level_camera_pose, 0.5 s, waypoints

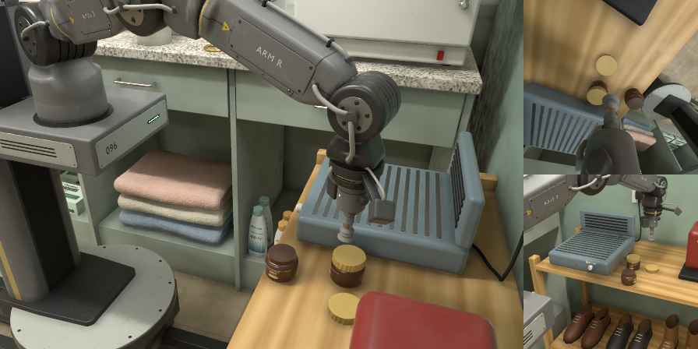R 123 383 497, -1 100 0, -93 -1 -37, 40. Camera 523, 0 49 87, 100 -1 0
R531596374499600500407499463040

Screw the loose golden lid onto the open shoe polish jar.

R534619372500600500441500419040
